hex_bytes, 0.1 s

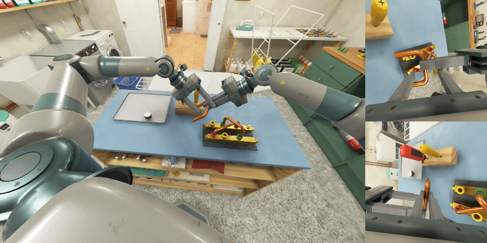R 121 408 450, -68 71 17, 69 70 -16, 15. L 110 401 422, 69 71 -16, 69 -71 -16, 72. Base. Head 28 49. Camera 619, 0 76 65, 100 0 0

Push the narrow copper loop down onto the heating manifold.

7F97F87E87A17B87CEFFC82774472A8718677766FB800800800800800
